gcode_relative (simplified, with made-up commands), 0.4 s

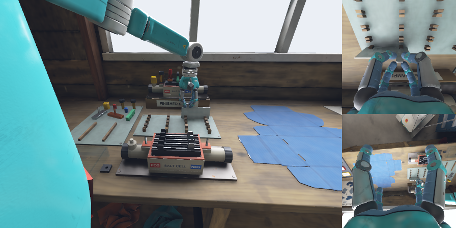R 418 29 480, 0 0 -100, 0 100 0, 126, tips 0 -73 123, 72 0 123, 0 72 123, -72 0 123. L 537 480 74, 0 0 -100, -100 -7 0, 19, tips 0 16 123, 16 0 123, 0 -16 123, -16 0 123. Base. Head 53 28. Camera 132 72 328, 54 70 -47, 79 -61 0

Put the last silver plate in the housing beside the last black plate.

T2 G91 G1 X-0.6 Y-0.4 Z0.0 A0.0 B0.0 C0.0 S7.7
T2 M100 (thumb) 0.0 -6.3 0.5
T2 M100 (index) -5.2 0.0 0.4
T2 M100 (middle) 0.0 5.3 -0.1
T2 M100 (ring) 4.3 0.0 -0.1
